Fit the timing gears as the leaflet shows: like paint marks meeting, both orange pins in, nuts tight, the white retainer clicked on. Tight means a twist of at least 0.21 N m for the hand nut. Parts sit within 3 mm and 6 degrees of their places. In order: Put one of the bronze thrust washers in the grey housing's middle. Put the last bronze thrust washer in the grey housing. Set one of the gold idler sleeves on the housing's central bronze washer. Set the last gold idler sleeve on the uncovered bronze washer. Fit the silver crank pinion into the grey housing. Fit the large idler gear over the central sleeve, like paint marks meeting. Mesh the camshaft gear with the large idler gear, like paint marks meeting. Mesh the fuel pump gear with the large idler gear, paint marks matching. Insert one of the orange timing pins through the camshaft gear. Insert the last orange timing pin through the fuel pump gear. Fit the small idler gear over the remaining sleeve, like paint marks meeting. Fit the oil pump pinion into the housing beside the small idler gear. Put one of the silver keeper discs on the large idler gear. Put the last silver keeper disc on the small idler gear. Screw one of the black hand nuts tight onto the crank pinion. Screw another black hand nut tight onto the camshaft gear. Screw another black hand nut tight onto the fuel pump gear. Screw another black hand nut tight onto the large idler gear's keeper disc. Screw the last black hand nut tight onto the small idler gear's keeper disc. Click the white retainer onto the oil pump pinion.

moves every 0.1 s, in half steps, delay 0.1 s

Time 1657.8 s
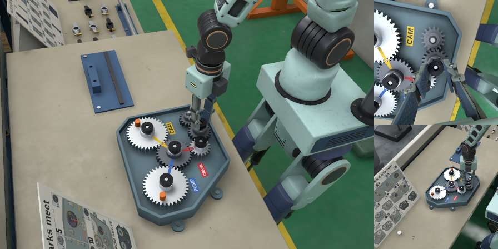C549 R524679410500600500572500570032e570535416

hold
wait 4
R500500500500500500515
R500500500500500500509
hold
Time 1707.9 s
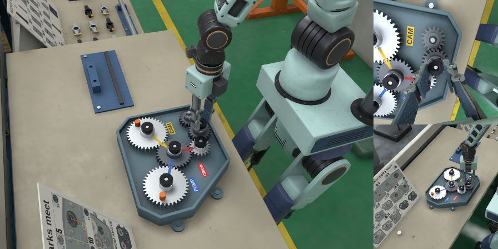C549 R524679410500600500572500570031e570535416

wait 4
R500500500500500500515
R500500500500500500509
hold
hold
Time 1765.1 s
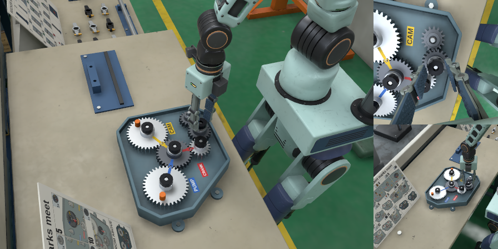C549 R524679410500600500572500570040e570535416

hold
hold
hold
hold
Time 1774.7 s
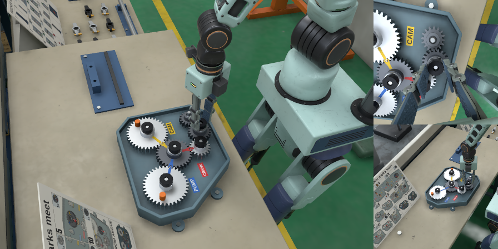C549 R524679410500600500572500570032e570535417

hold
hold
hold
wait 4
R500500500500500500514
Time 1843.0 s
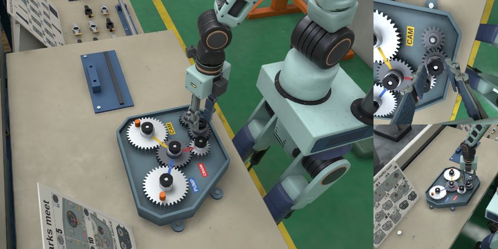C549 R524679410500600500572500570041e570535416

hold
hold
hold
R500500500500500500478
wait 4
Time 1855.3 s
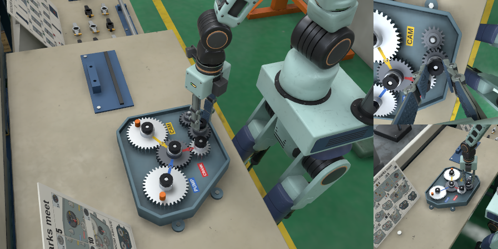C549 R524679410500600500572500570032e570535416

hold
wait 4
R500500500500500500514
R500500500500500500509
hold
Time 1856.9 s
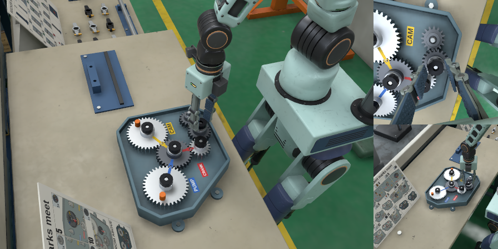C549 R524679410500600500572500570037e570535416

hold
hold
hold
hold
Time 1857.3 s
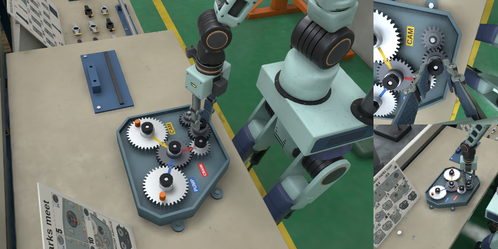C549 R524679410500600500572500570031e570535416

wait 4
R500500500500500500515
R500500500500500500509
hold
hold
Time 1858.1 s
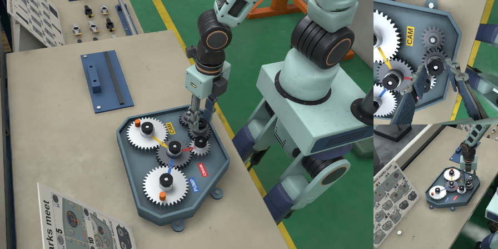C549 R524679410500600500572500570040e570535416

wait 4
R500500500500500500478
hold
hold
hold
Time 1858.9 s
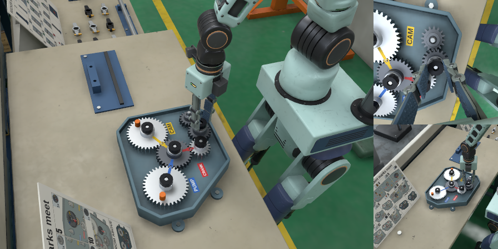C549 R524679410500600500572500570032e570535417

hold
hold
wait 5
R500500500500500500515
R500500500500500500509
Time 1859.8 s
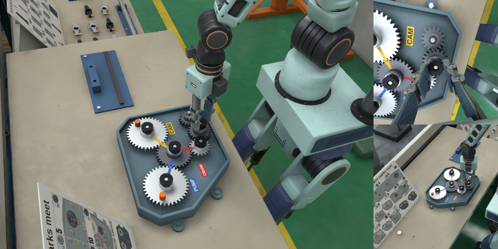C549 R524679410500600500572500570031e570535416

hold
hold
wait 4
R500500500500500500478
hold
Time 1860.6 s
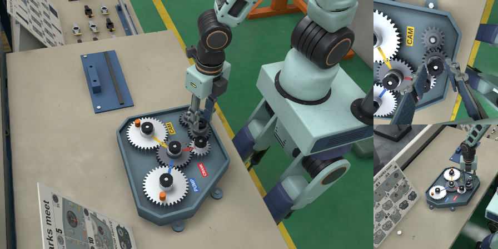C549 R524679410500600500572500570040e570535416

hold
hold
hold
hold
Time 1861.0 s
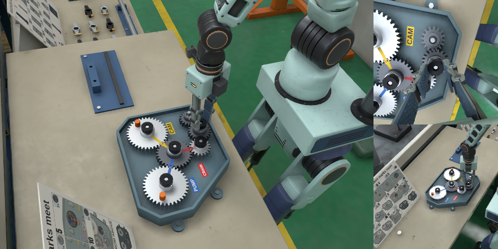C549 R524679410500600500572500570032e570535416

hold
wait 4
R500500500500500500515
R500500500500500500509
hold
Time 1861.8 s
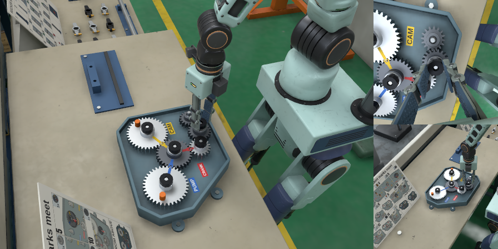C549 R524679410500600500572500570034e570535416

hold
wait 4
R500500500500500500478
hold
hold
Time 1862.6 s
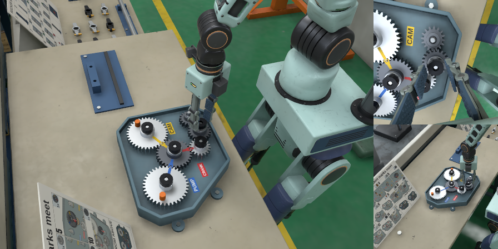C549 R524679410500600500572500570040e570535416

hold
hold
hold
hold
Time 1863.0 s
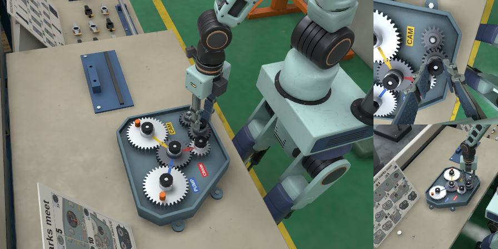C549 R524679410500600500572500570031e570535416

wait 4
R500500500500500500514
R500500500500500500509
hold
hold
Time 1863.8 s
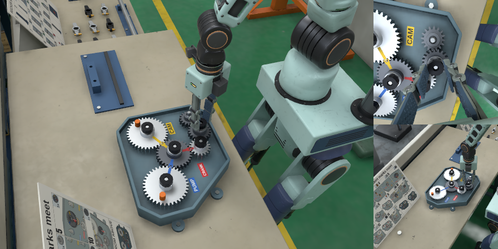C549 R524679410500600500572500570038e570535416

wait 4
R500500500500500500478
hold
hold
hold
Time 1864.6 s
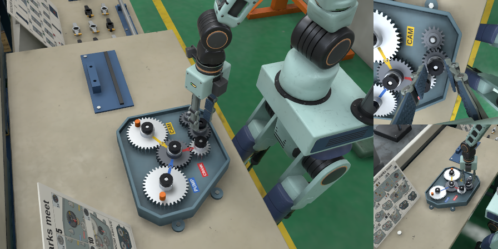C549 R524679410500600500572500570035e570535416

hold
hold
hold
hold
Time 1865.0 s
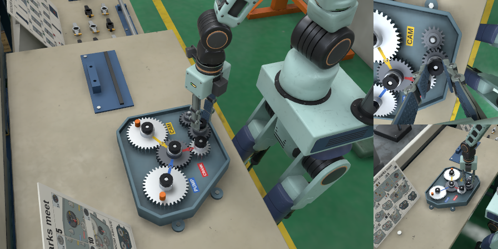C549 R524679410500600500572500570031e570535416

hold
hold
hold
R500500500500500500515
R500500500500500500509
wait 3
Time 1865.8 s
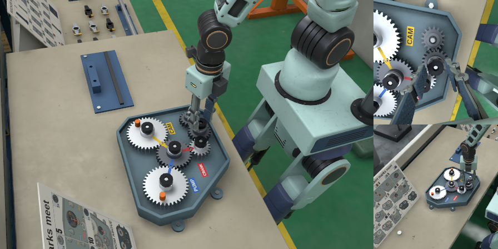C549 R524679410500600500572500570040e570535416

hold
hold
hold
R500500500500500500478
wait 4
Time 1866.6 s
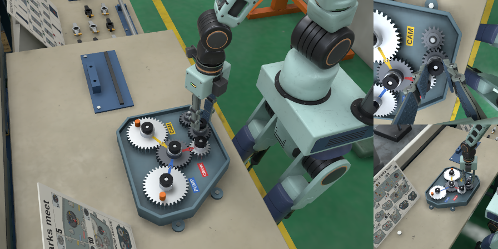C549 R524679410500600500572500570032e570535416

hold
hold
hold
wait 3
R500500500500500500515
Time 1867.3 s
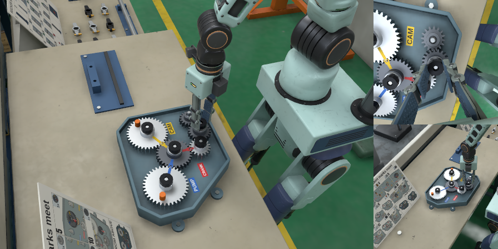C549 R524679410500600500572500570031e570535416

R500500500500500500509
hold
hold
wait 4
R500500500500500500478
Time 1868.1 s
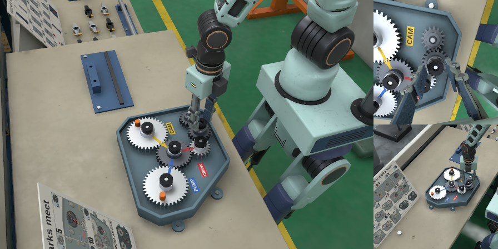C549 R524679410500600500572500570041e570535416

hold
hold
hold
hold
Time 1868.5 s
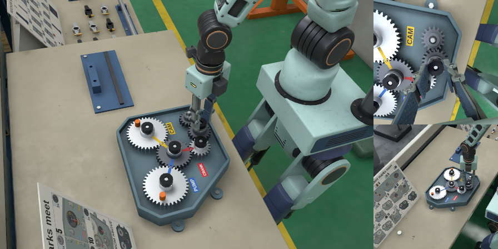C549 R524679410500600500572500570032e570535416

hold
hold
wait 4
R500500500500500500514
R500500500500500500509
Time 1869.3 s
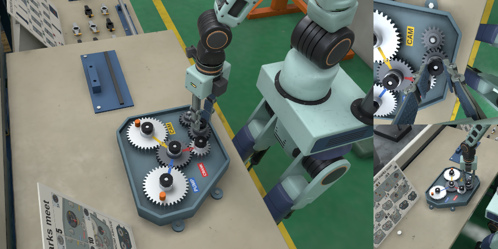C549 R524679410500600500572500570031e570535416

hold
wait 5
R500500500500500500478
hold
hold
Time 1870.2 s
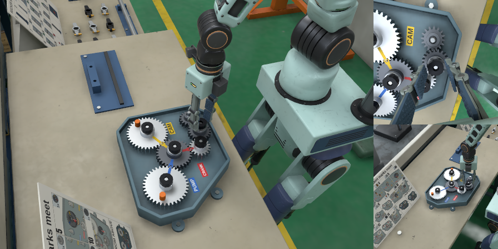C549 R524679410500600500572500570040e570535416

hold
hold
hold
hold
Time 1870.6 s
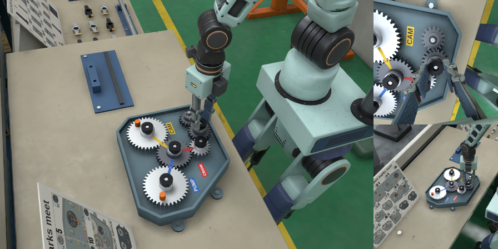C549 R524679410500600500572500570032e570535416

hold
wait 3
R500500500500500500514
R500500500500500500509
hold
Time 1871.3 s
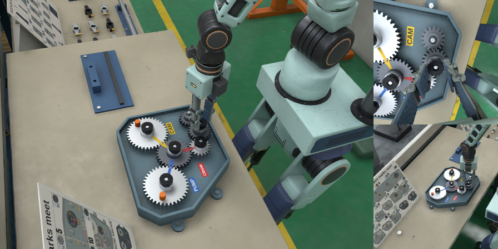C549 R524679410500600500572500570038e570535416

hold
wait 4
R500500500500500500478
hold
hold
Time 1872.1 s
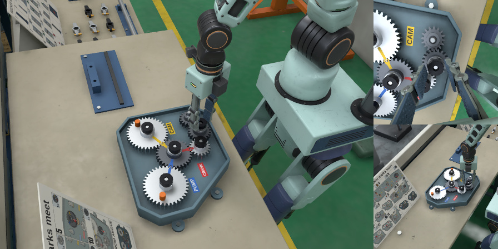C549 R524679410500600500572500570036e570535416

hold
hold
hold
hold
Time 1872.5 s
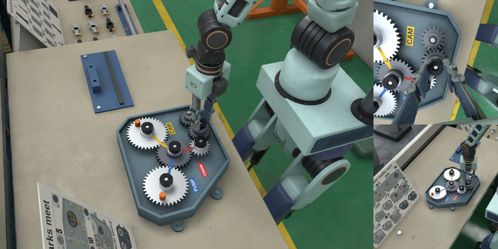C549 R524679410500600500572500570031e570535416

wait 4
R500500500500500500515
R500500500500500500509
hold
hold
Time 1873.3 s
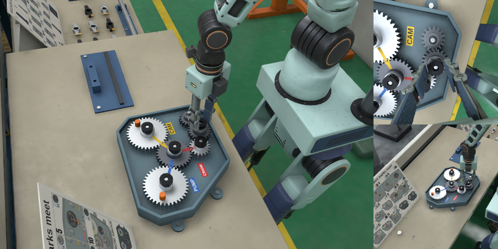C549 R524679410500600500572500570041e570535416

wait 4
R500500500500500500478
hold
hold
hold
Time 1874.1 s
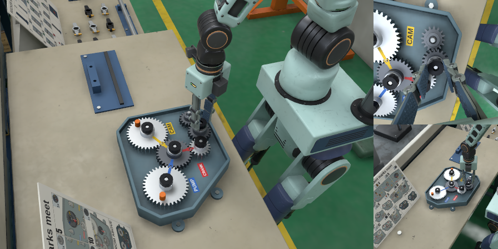C549 R524679410500600500572500570032e570535416

hold
hold
hold
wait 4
R500500500500500500515
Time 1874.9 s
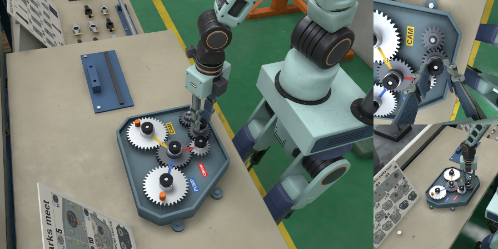C549 R524679410500600500572500570031e570535416

R500500500500500500509
hold
hold
hold
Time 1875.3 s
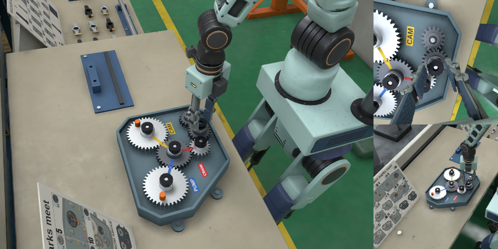C549 R524679410500600500572500570041e570535416

hold
hold
hold
R500500500500500500478
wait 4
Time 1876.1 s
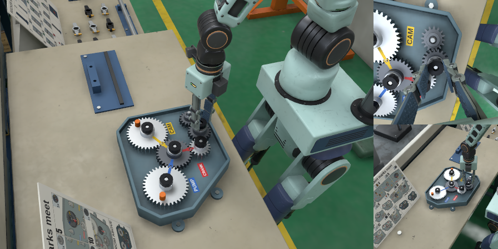C549 R524679410500600500572500570032e570535416

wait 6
R500500500500500500514
R500500500500500500509
hold
hold
hold
hold
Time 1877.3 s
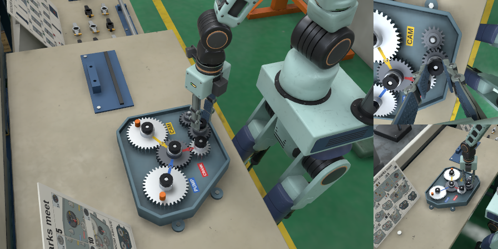C549 R524679410500600500572500570031e570535416

hold
hold
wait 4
R500500500500500500478
hold
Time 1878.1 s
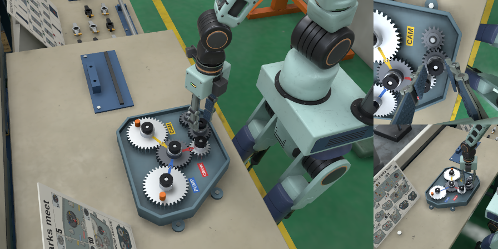C549 R524679410500600500572500570041e570535416

hold
hold
hold
hold
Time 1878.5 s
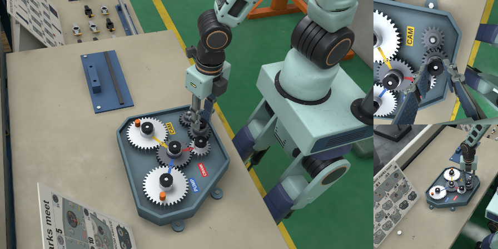C549 R524679410500600500572500570032e570535416

hold
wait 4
R500500500500500500514
R500500500500500500509
hold
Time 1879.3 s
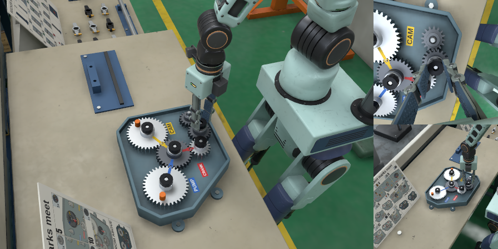C549 R524679410500600500572500570034e570535416

hold
hold
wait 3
R500500500500500500478
hold
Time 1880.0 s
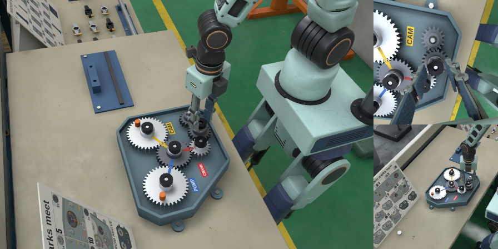C549 R524679410500600500572500570040e570535416

hold
hold
hold
hold
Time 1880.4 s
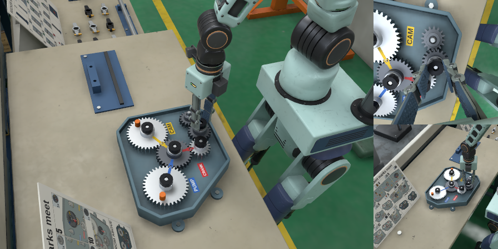C549 R524679410500600500572500570032e570535416

hold
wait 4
R500500500500500500514
R500500500500500500509
hold
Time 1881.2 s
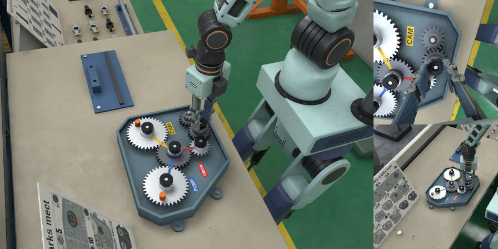C549 R524679410500600500572500570035e570535416

hold
hold
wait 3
R500500500500500500478
hold
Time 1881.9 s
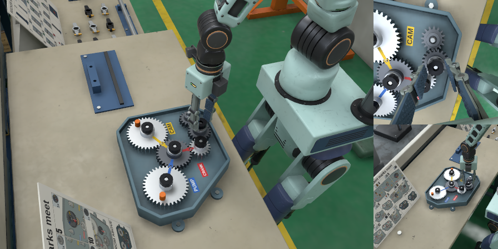C549 R524679410500600500572500570040e570535416

hold
hold
hold
hold
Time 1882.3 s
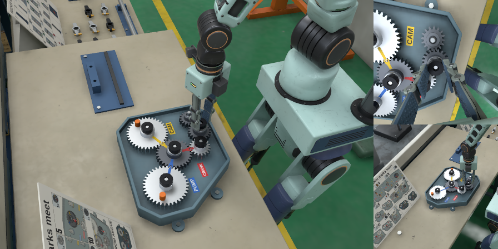C549 R524679410500600500572500570031e570535416

hold
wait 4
R500500500500500500515
R500500500500500500509
hold
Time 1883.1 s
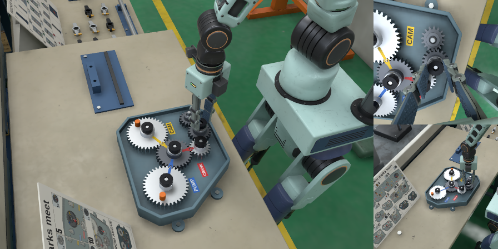C549 R524679410500600500572500570037e570535416

hold
hold
hold
hold
hold
R500500500500500500478
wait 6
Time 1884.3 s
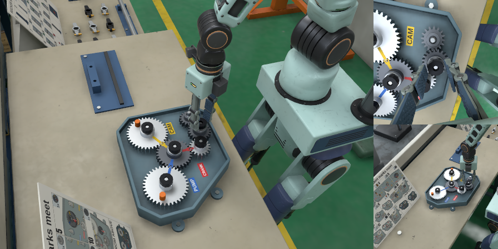C549 R524679410500600500572500570034e570535416

hold
hold
hold
hold
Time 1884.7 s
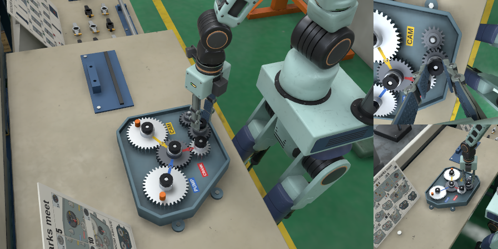C549 R524679410500600500572500570031e570535416

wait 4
R500500500500500500514
R500500500500500500509
hold
hold
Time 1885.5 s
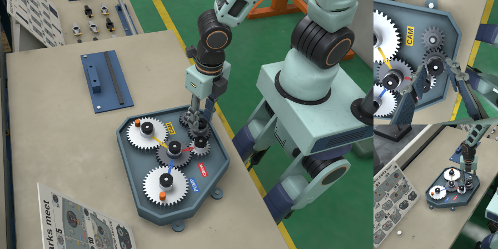C549 R524679410500600500572500570040e570535416

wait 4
R500500500500500500478
hold
hold
hold
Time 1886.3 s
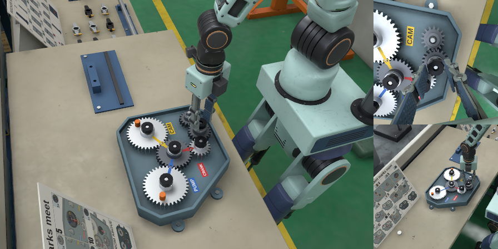C549 R524679410500600500572500570033e570535416

hold
hold
hold
hold
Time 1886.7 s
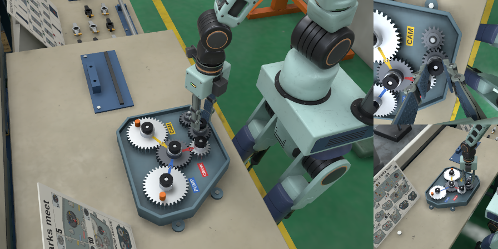C549 R524679410500600500572500570031e570535416

hold
hold
hold
R500500500500500500515
R500500500500500500509
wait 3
